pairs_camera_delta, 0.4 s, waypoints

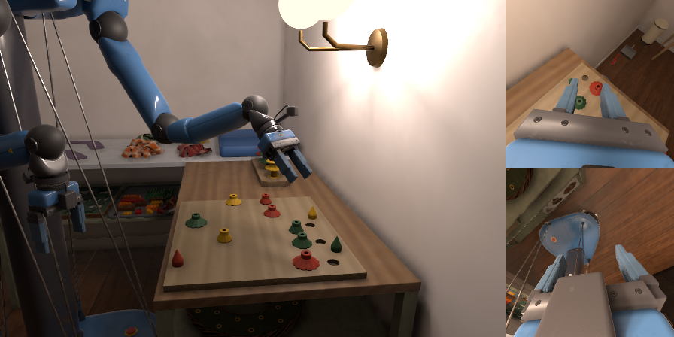R -441 157 802, -1 96 29, -31 27 -91, 94. L 115 14 864, 49 79 -37, -76 19 -62, 42. Base. Camera 1276, 1 -96 -29

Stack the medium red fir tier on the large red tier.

R: position x=+0 y=+4 z=+1 | L: position x=+13 y=+26 z=-88 rotation rx=-0.1 ry=+7.7 rz=+2.0 | base forward=+0 left=+0 turn_left=+0.0
